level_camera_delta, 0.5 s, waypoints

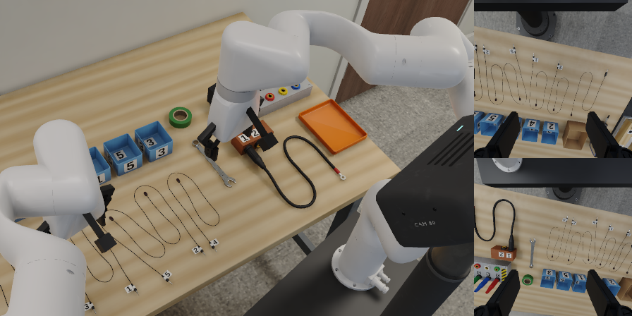R 82 902 762, 0 100 0, -70 0 -71, 89. L -191 962 565, 0 100 0, -70 0 -71, 89. Camera 1193, 9 78 62, 99 -11 0

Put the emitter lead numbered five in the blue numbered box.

R476516494500499500495 L495500494
